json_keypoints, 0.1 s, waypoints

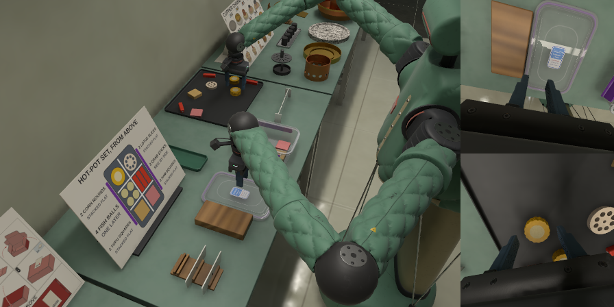R 795 -333 870, 0 0 -100, 99 -13 0, 68. L 603 332 962, 0 -1 -100, -14 -99 1, 31. Base. Camera 408 1195 1863, 19 -72 -67, -97 -26 0
{"right": {"points": [795.3, -332.2, 990.2, 751.8, -326.8, 870.2, 838.9, -338.6, 870.3]}, "left": {"points": [603.1, 333.1, 1081.6, 599.3, 307.2, 961.8, 606.5, 357.6, 961.5]}, "base": [0.0, 0.0, 0.000]}

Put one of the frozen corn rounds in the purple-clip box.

{"right": {"points": [795.5, -331.7, 967.6, 751.8, -326.7, 847.6, 839.0, -337.8, 847.6]}, "left": {"points": [603.0, 333.5, 1081.6, 599.2, 307.6, 961.8, 606.4, 358.0, 961.4]}, "base": [0.4, -0.4, 0.000]}
